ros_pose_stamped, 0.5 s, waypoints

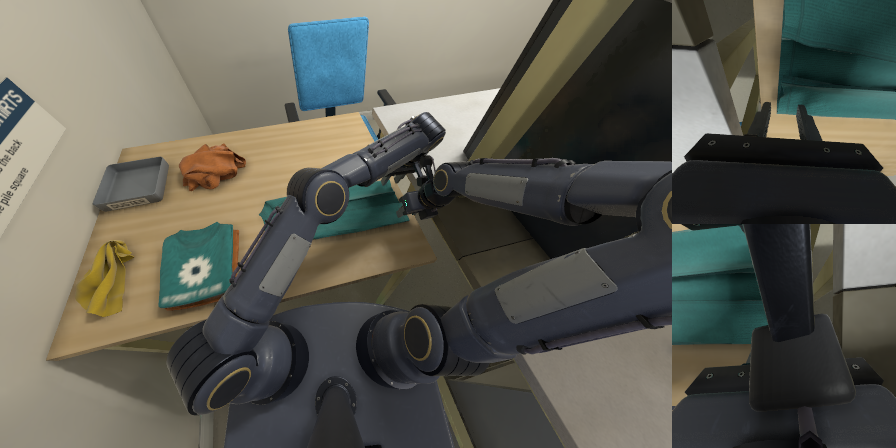R 404 -251 38, 31 12 -94, 18 -98 -7, 37. L 534 -230 36, 24 11 -96, -17 98 7, 37. Base. Head -5 58. Camera 41 -8 585, 53 -4 -85, -9 -100 0
right_pose: {position: {x: 0.4035, y: -0.2511, z: 0.0379}, orientation: {x: -0.982, y: -0.081, z: -0.161, w: 0.049}}
right_gripper: {position: 0.0371}
left_pose: {position: {x: 0.5338, y: -0.2296, z: 0.0363}, orientation: {x: -0.080, y: 0.988, z: 0.047, w: 0.126}}
left_gripper: {position: 0.0367}
base: {forward: 0.0000, left: 0.0000, turn_left: 0.000}
head: {pan: -0.086, tilt: 1.013}

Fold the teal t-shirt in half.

right_pose: {position: {x: 0.4056, y: -0.2480, z: 0.0185}, orientation: {x: -0.982, y: -0.081, z: -0.161, w: 0.049}}
left_pose: {position: {x: 0.5371, y: -0.2250, z: 0.0167}, orientation: {x: -0.080, y: 0.988, z: 0.047, w: 0.126}}
base: {forward: 0.0000, left: 0.0001, turn_left: 0.000}
